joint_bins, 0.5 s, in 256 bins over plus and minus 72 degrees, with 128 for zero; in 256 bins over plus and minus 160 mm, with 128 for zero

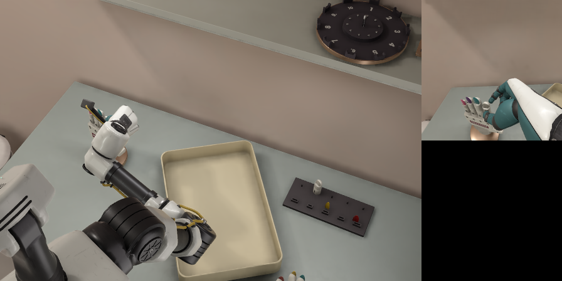R joints 2 31 106 -10 -71 108, 493 -467 1019, 66 5 -75, 9 -100 2, 11, tips 17 29 124, 16 65 125, 7 45 64, -10 43 57, -22 41 51. Torso joints 446. Base. Camera -495 101 2290, 45 -44 -78, -71 -71 -1

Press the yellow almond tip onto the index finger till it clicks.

114 148 135 143 101 123 20 127 130 128 128 126 128 127 128 132 128 126 134 129 126 131 128 128 128 128
